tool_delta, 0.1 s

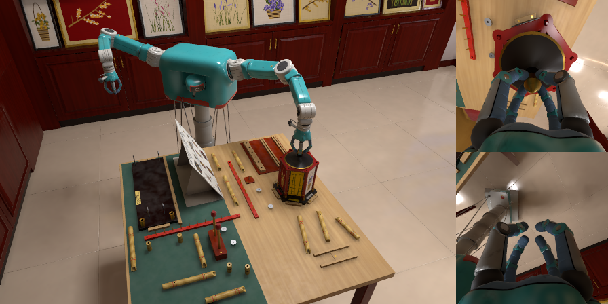R -677 845 1754, 0 100 0, -44 0 90, 21, tips 0 -17 123, 17 0 123, 0 17 123, -17 0 123. L 328 926 1260, -1 100 1, 22 0 98, 22, tips 0 17 123, 16 0 123, 0 -18 123, -19 0 123. Base. Camera 1178, -1 59 80, 100 2 0

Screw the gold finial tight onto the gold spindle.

R500500500500500500501t500500500i500500499m500500500r500500500 L500499499500500524485t500489495i486500493m500514493r515500494 B500500500
